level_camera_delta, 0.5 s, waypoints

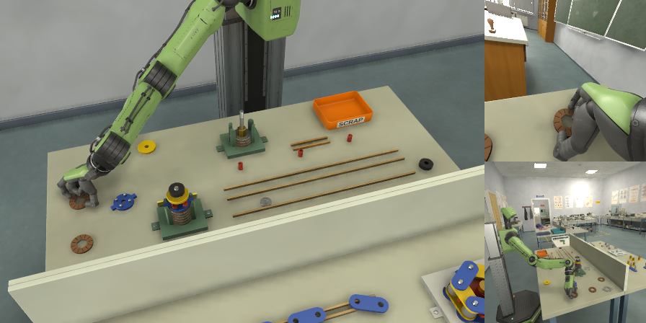R -456 950 759, -14 95 -30, -91 0 42, 30, tips 16 16 107, 16 78 107, 7 43 73, -10 40 65. Base. Camera 1749, -1 72 69, 100 1 0

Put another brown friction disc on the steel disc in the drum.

R500483500501501500485t499504500i500495499m500500494r500500494
